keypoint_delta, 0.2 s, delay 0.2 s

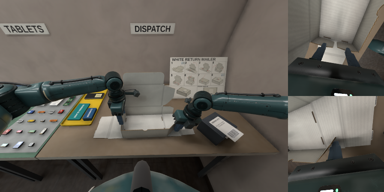R 170 440 290, -25 97 5, 97 24 5, 0. L -113 389 327, 1 100 1, 4 1 -100, 62. Base. Head -1 38. Camera 1290, 0 61 79, 100 0 0

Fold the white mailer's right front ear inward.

R463505545475490471474494470 L498517501498499492498502501
